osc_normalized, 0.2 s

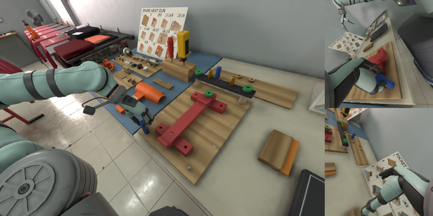R 541 -271 1084, 0 0 -100, 94 34 0, 81, tips 13 -10 103, 18 89 104, 3 90 105. L 336 295 916, -2 -4 -100, -34 94 -3, 14, tips 13 -25 104, 21 -52 105, 5 -52 104. Base. Head 36 35. Camera 201 53 1252, 49 49 -72, 57 -81 -15

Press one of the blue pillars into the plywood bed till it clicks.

[-0.003, 0.002, 0.002, 0.000, 0.000, 0.000, -1.00, 0.000, 0.000, 0.000, 0.000, 0.000, 0.000, 0.000, 0.000, 0.000, -0.006, -0.001, -0.002, 0.000, 0.000, 0.000, 0.99, 0.000, 0.000, 0.000, 0.000, 0.000, 0.000, 0.000, 0.000, 0.000, 0.000, 0.000, 0.000, 0.000, 0.000]
